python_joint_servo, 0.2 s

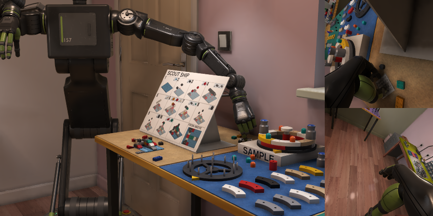R joints 75 43 -57 117 -125 98 -120, 492 -164 353, 0 0 -100, 100 0 0, 96, tips 15 -12 123, 21 106 124, 4 106 125, -13 107 122, -28 104 102. L joints 37 70 -69 44 114 -30 -57, 393 695 19, -15 30 -94, -97 13 20, 12, tips 15 -28 124, 15 -66 125, 7 -43 74, -10 -40 66, -21 -39 59. Torso joints 474. Base. Camera 1983 328 416, -98 2 -17, 3 100 -1
right.servo_j([1.307, 0.756, -0.998, 2.036, -2.182, 1.719, -2.098])
right.gripper.move(0.096)
right.move_thumb(0.015, -0.012, 0.123)
right.move_index(0.021, 0.106, 0.124)
right.move_middle(0.004, 0.106, 0.125)
right.move_ring(-0.013, 0.107, 0.122)
right.move_little(-0.028, 0.104, 0.102)
left.servo_j([0.645, 1.218, -1.196, 0.761, 1.985, -0.518, -0.990])
left.gripper.move(0.012)
left.move_thumb(0.015, -0.028, 0.124)
left.move_index(0.015, -0.066, 0.125)
left.move_middle(0.007, -0.043, 0.074)
left.move_ring(-0.010, -0.040, 0.066)
left.move_little(-0.021, -0.039, 0.059)
torso.move(0.474)
base.move(0.000, 0.000, 0.000)

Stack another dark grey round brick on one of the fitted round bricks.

right.servo_j([1.306, 0.757, -0.997, 2.036, -2.182, 1.718, -2.099])
left.servo_j([0.659, 1.248, -1.204, 0.809, 1.964, -0.519, -0.929])
left.move_thumb(0.015, -0.027, 0.124)
left.move_middle(0.007, -0.043, 0.073)
left.move_little(-0.021, -0.039, 0.060)
